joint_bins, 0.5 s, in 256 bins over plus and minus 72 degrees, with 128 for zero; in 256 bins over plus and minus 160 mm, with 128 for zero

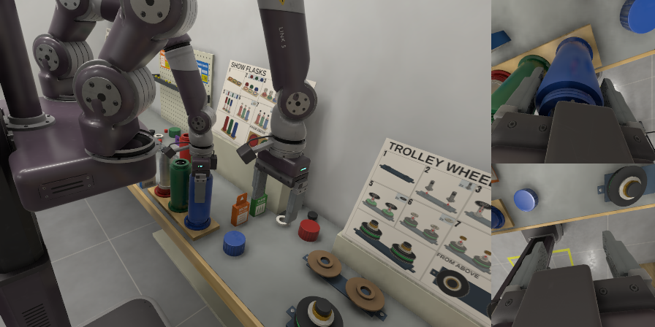R joints 44 30 -4 134 1 20 -45, 280 -400 272, -1 1 -100, 0 -100 -1, 84. L joints -52 31 51 76 0 22 18, 294 -106 139, -1 0 -100, -54 -84 0, 84. Torso joints 853. Base. Camera -97 -678 598, 63 63 -46, 74 -67 10

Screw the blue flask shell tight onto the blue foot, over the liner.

128 128 128 128 128 128 128 227 128 131 123 132 128 127 234 229 128 128 128 128
